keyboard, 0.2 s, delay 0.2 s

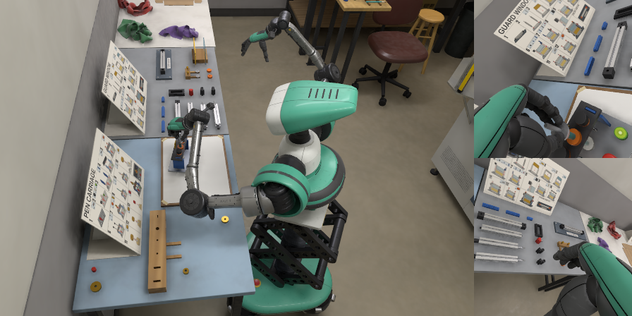R 143 958 1530, 0 100 -1, -93 0 38, 96, tips 15 -12 123, 21 106 124, 4 106 125, -13 107 122, -28 104 102. L -171 1137 1164, -5 100 4, 83 7 -56, 9, tips 15 -35 124, 23 -59 125, 6 -59 125, -10 -40 65, -22 -39 58. Base. Camera 1286, 5 73 68, 100 -6 0

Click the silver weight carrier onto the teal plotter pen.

L> f1 z2 index 0 -1 0
